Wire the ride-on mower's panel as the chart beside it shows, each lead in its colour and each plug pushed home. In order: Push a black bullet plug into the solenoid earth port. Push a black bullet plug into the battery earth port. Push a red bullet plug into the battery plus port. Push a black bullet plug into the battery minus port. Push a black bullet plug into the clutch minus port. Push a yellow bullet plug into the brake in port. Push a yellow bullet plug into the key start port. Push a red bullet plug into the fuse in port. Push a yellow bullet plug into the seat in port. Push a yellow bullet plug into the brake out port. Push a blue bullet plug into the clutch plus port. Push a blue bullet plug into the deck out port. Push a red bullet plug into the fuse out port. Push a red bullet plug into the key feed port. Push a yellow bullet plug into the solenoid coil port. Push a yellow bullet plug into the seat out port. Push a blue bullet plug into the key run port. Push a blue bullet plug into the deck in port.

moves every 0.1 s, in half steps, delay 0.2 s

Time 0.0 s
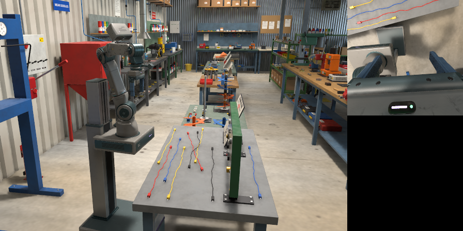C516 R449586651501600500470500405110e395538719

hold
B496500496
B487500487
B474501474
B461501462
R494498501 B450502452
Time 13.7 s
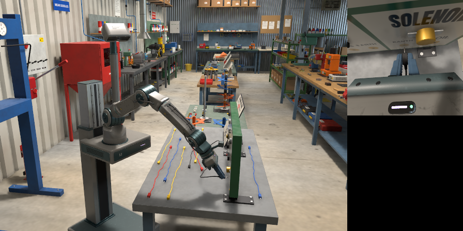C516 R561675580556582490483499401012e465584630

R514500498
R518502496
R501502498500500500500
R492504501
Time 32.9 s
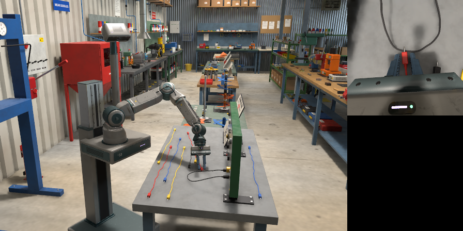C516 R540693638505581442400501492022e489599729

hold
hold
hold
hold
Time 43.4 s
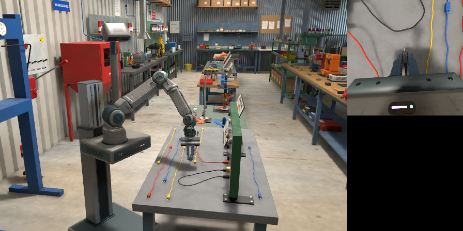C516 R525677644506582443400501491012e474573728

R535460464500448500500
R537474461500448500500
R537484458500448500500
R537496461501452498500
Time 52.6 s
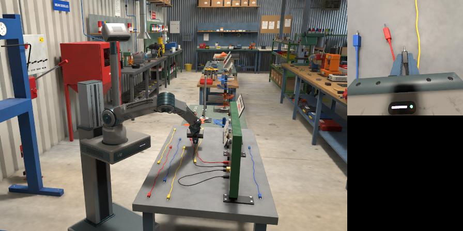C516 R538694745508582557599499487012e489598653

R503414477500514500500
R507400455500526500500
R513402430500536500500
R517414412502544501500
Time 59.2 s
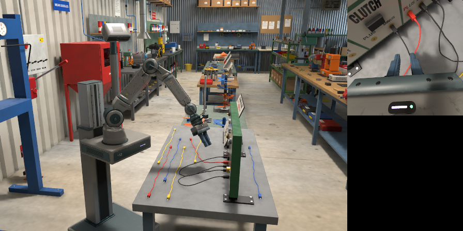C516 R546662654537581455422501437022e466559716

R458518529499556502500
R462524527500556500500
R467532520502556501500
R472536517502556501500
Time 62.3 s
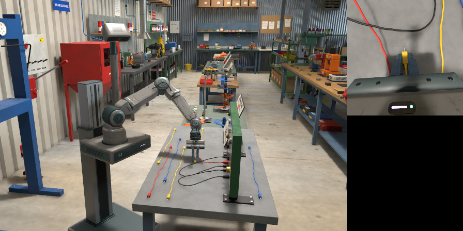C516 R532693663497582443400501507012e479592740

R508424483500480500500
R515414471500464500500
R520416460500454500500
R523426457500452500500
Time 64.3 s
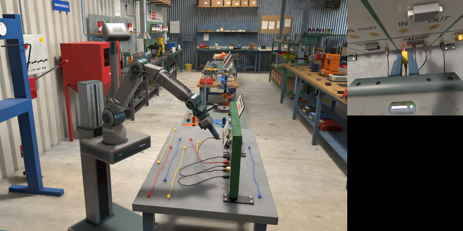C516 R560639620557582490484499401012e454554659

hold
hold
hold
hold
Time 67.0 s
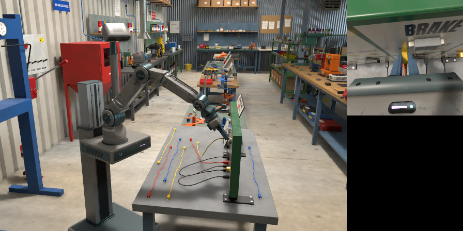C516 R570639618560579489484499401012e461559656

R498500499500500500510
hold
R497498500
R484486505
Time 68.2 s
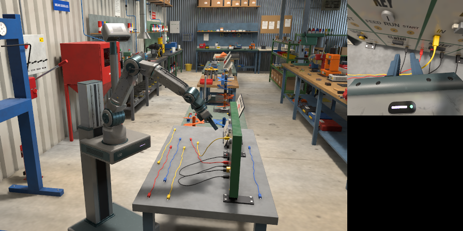C516 R557633646559580509517499401022e445548660

R481536624500454503500
R480540623502456501500
R478542621502456501500
R478546621499456502500
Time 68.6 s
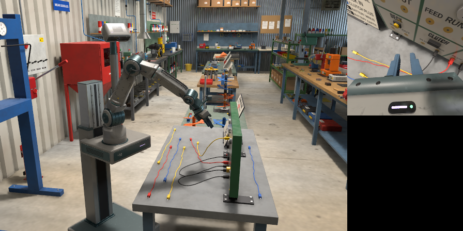C516 R552642676551581530552499414022e446549658

R479548620499458502500
R478548619500458500500
R477550616500458500500
R479552617500456500500
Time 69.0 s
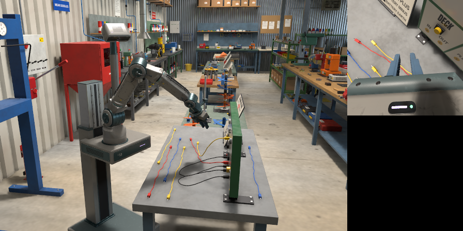C516 R549651699540582542573499432022e454554657

R482554617499458502500
R481558614499458502500
R482564609502460501500
R487572596503464500500
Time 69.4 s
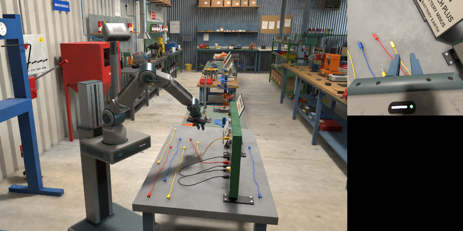C516 R544663723524582551591499458022e467562661

R492578577500470500500
R494572548500482500500
R496558522500492500500
R499534504
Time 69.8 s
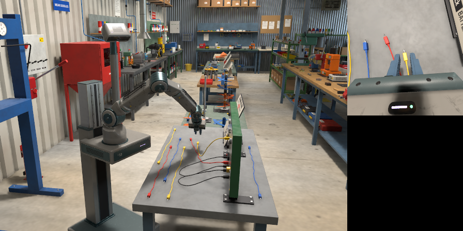C516 R542678740512582556598500479022e481576665

R500512500
hold
hold
hold
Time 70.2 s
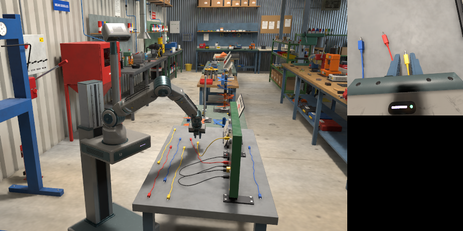C516 R542683741512582556598499480022e483579665

hold
R500514500500492500500
R502532501500486500500
R503544500500490500500
R500544500500494500500
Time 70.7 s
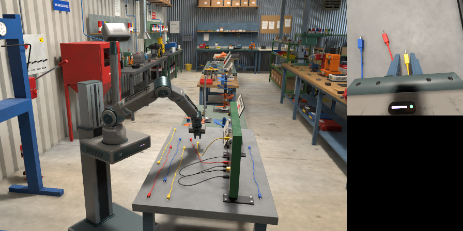C516 R542686741509582556599499485022e485582665

R500532500
R500522500
hold
hold
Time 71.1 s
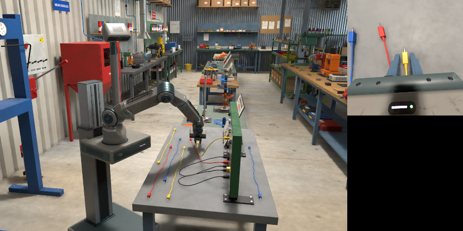C516 R542694741507582557599499488022e488588664

R500502500500500500478
hold
hold
hold
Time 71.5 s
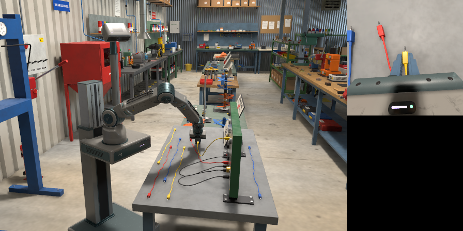C516 R543694741508582557599499488012e489588664

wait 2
R500474497500502500500
R500444493500504500500
R502414474500514500500e456428499
R506402452500526500500e439414491
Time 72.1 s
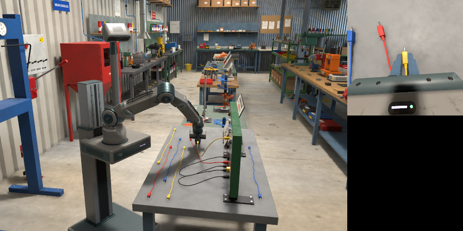C516 R543690741508582557599499487012e486584664

R513402430500538500500e428416483
R515410414500546500500
R518420403500548500500
R520426397500550500500
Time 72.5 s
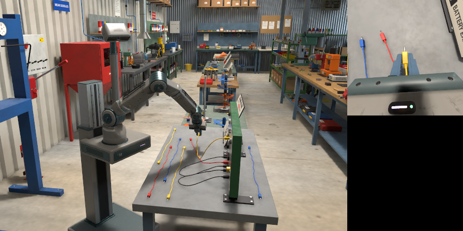C516 R545668726523582552592499461012e471566661

R523436394500550500500
R522442391500548500500
R523448387500548500500
R524452383500548500500
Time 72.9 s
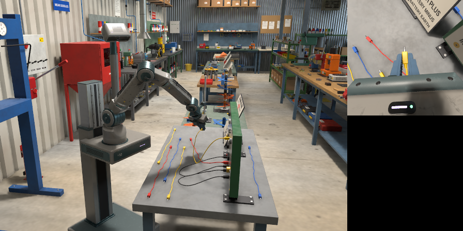C516 R549654704541582541572499431012e457554661

R525458381500548500500
R524464380500550500500
R522470379500550500500
R522476379499550502500
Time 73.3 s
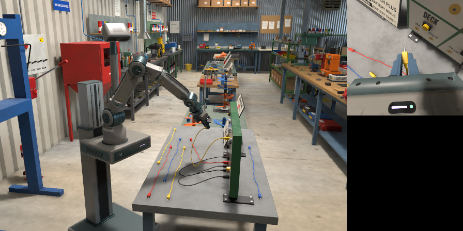C516 R554645682551582527547500412012e450549663

R522482379497552500500
R521486380498552499500
R522490389498548499500
R524494405500542500500
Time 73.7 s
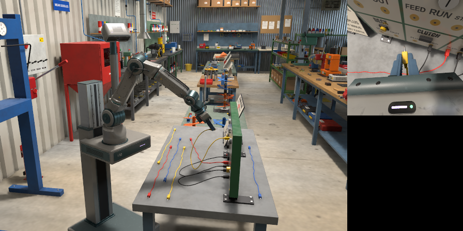C516 R558640656558582506511499401012e450548667

R532500439499528502500
R533500470497512500500
R521502489498504499500
hold
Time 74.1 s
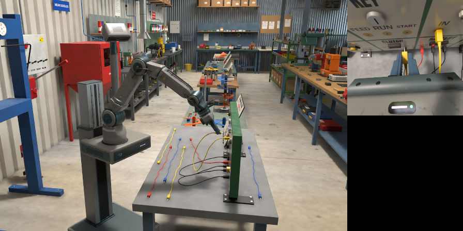C516 R564639638557582491485500401012e457552669

R499500502500500500500
hold
hold
hold
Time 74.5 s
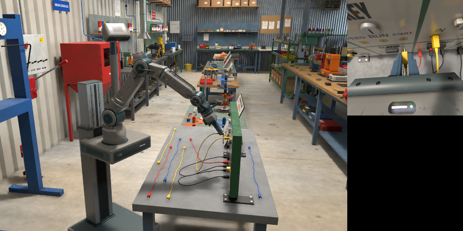C516 R566639638557581490484499401012e458552669

hold
R510498497
R518498496500500497500
R521500496
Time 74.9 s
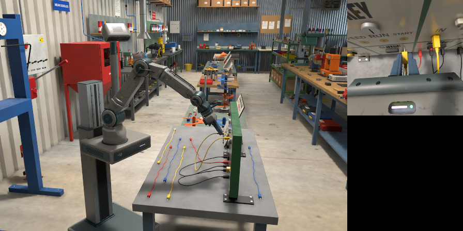C516 R566639638557581490484499401012e458553669

R517500498
R517498498
R518500496
R520500497
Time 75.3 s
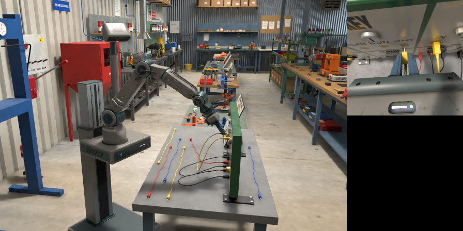C516 R570639637558581490484499401012e461554668

R522500497
R521500496
R522500497
R521500499
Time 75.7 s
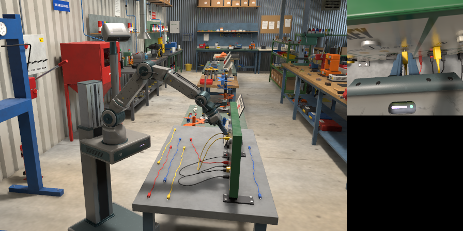C516 R573639637557582490484499401012e463556668

hold
R507500500
R499500502
R496500502
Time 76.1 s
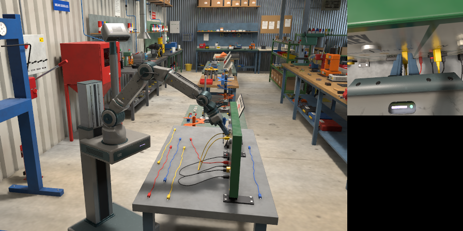C516 R574639636557582490484499401012e464557668

hold
R497500500
hold
R497500500500500500510
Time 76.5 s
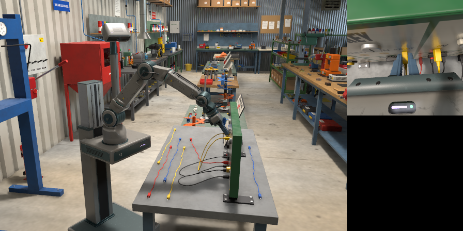C516 R573639636558581490484499401012e463556668

hold
hold
hold
R497498500
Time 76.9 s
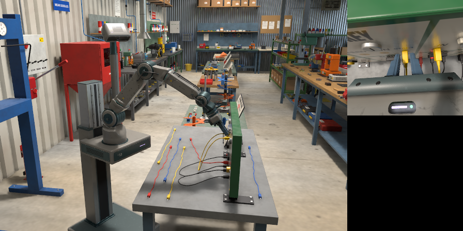C516 R573639637558581490484499401022e463556668

R482484504
R464470511500496500500
R452462536500484500500
R446466567502472501500
R453482592502460501500
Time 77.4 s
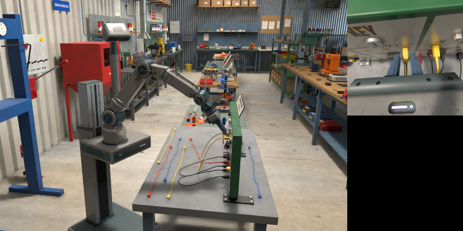C516 R567634640559581493489499401022e456551669

R460498605500452500500
R468512611500448500500
R470518615502448501500
R470524615502448501500
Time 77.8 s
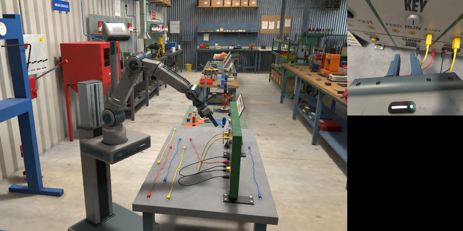C516 R558632658558581509517499401022e446546667

R470530615500448500500
R470534615500450500500e513508492
R468536614502450501500
R467540613502450501500
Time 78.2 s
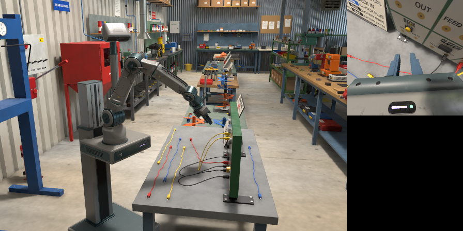C516 R551639686549581531556498417022e447547665

R466542610500450500500
R465542612500450500500
R465542612500450500500
R466546607500450500500
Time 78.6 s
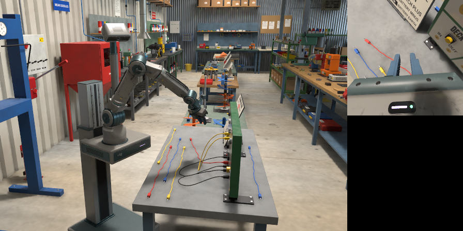C516 R545647707536582545580499439022e454551663

R466548607499450502500
R468550609499450502500
R469552607500450500500
R471558604500452500500
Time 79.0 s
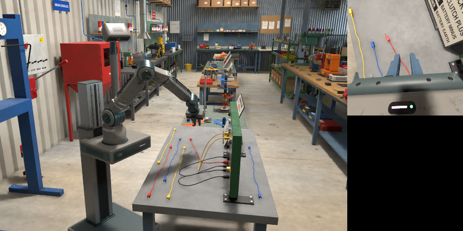C516 R537658734514582555597499477022e467560665

R473564598500454500500
R479572584500460500500
R484574563502470501500
R491564536502482501500
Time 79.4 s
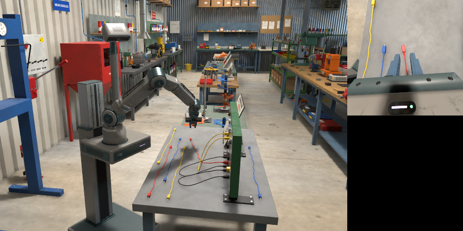C516 R532672755494582556599499511022e482573674

R496550515
R499528502
hold
hold
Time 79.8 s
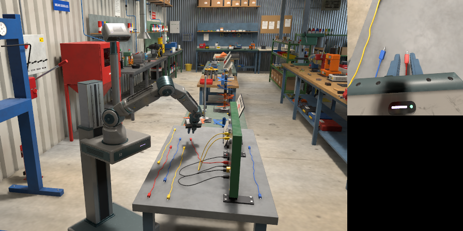C516 R531682760489582556598500519022e488582676

R500498500
hold
hold
R502512501500510500500
R503528502500518500500
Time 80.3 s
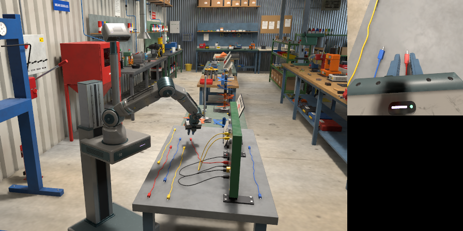C516 R531683760489582556598500519022e488582676

R500540503500516500500
R502544501498510499500
R500538500498506499500
R500526500
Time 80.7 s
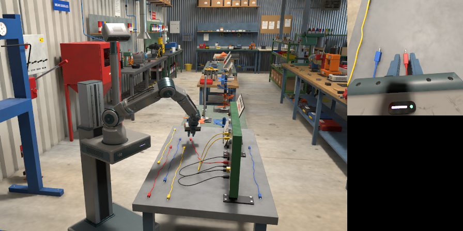C516 R531690760495582557600500509022e490584677

R500512500
hold
R500500500500500500478
hold
